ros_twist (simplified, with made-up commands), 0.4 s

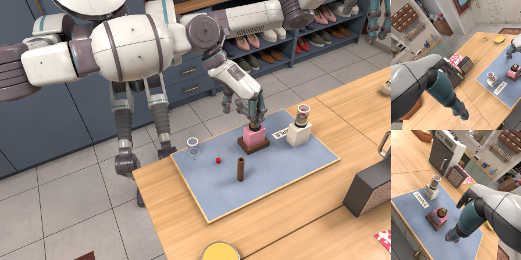R 532 378 1035, 0 1 -100, 75 66 1, 57, tips 22 3 155, 22 105 154, 8 55 93. L 456 699 1233, 0 0 -100, -100 0 0, 119, tips 21 14 152, 30 -130 154, 6 -130 154. Camera 1145 214 1606, -71 3 -70, 13 99 -8

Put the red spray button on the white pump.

right_twist: {linear: {x: 0.026, y: -0.059, z: -0.037}, angular: {x: 0.01, y: -0.02, z: -0.65}}
right_gripper: {position: 0.041}
right_thumb: {thumb_x: -0.001, thumb_y: 0.024, thumb_z: -0.004}
right_index: {index_x: 0.008, index_y: -0.034, index_z: -0.039}
right_middle: {middle_x: 0.000, middle_y: 0.000, middle_z: 0.000}
left_twist: {linear: {x: 0.000, y: 0.000, z: 0.000}, angular: {x: 0.00, y: 0.00, z: 0.00}}
left_gripper: {position: 0.119}
left_thumb: {thumb_x: 0.000, thumb_y: 0.000, thumb_z: 0.000}
left_index: {index_x: 0.000, index_y: 0.000, index_z: 0.000}
left_middle: {middle_x: 0.000, middle_y: 0.000, middle_z: 0.000}
